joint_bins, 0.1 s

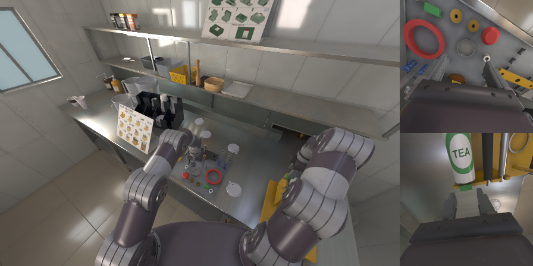R joints 42 35 19 81 0 45 -101, 399 -496 230, 0 0 -100, -86 52 0, 48. L joints -19 54 18 70 0 37 3, 520 30 114, 1 0 -100, 28 96 0, 86. Torso joints 852. Base. Camera 26 -2 882, 72 0 -69, 0 -100 0

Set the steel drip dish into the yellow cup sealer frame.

128 128 128 128 128 128 128 130 128 138 130 123 128 121 129 195 128 128 128 128
